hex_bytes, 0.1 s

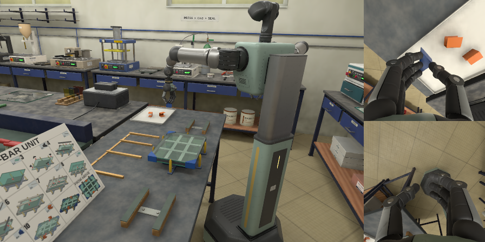R 617 468 1810, 1 100 -1, 83 -1 -55, 19, tips 0 -19 145, 23 18 147, 0 18 147, -23 18 147. L -89 495 1715, 0 100 0, -83 0 -56, 11, tips 0 18 146, 23 -11 147, 0 -10 148, -23 -11 147. Base. Camera 1456, 1 36 93, 100 -3 0

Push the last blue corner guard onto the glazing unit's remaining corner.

800800800800800800D7D800800800800800800800800800800800800800800800800800800FFF8008008008008008008008008008008008007F981E843
